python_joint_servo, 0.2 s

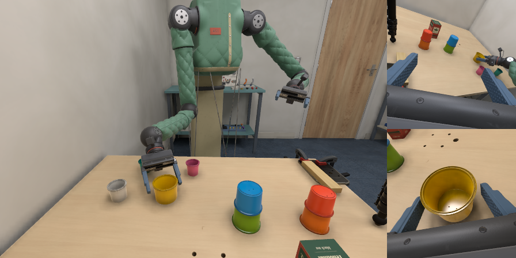R joints 6 -5 30 94 37 -53 128, 775 -439 44, 85 13 -51, 15 -99 -1, 95. L joints 1 52 -34 126 24 -12 -150, 611 163 255, 70 -69 -18, -66 -72 20, 110. Torso joints 832. Camera 1275 -456 426, -91 22 -35, 24 97 -2
right.servo_j([0.109, -0.082, 0.532, 1.642, 0.639, -0.929, 2.235])
right.gripper.move(0.095)
left.servo_j([0.019, 0.916, -0.595, 2.208, 0.413, -0.207, -2.617])
left.gripper.move(0.110)
torso.move(0.832)

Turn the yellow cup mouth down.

right.servo_j([0.124, -0.080, 0.528, 1.598, 0.639, -0.902, 2.218])
right.gripper.move(0.092)
left.servo_j([0.017, 0.917, -0.593, 2.209, 0.412, -0.206, -2.617])
